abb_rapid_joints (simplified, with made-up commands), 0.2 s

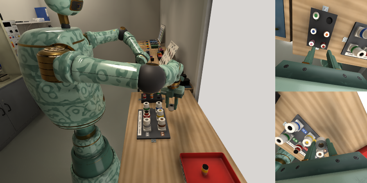R joints 87 27 -98 84 112 -93 -143, 505 -129 117, -1 0 -100, 76 -65 -1, 33. L joints 101 34 -122 109 -113 73 -139, 418 160 106, 0 0 -100, -21 -98 0, 38. Torso joints 402. Base. Camera 234 -763 563, 13 88 -46, 98 -18 -6
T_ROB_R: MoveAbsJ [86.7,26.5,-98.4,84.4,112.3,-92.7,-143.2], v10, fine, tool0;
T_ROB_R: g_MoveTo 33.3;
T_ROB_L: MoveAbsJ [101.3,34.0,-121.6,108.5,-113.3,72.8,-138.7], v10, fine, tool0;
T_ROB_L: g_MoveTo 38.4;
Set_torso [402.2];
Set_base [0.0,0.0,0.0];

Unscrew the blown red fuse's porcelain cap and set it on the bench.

T_ROB_R: MoveAbsJ [83.6,24.1,-98.6,75.7,109.7,-89.3,-143.8], v200, fine, tool0;
T_ROB_R: g_MoveTo 0.1;
T_ROB_L: MoveAbsJ [101.3,34.0,-121.6,108.5,-113.2,72.8,-138.7], v10, fine, tool0;
Set_base [0.2,-0.1,0.0];
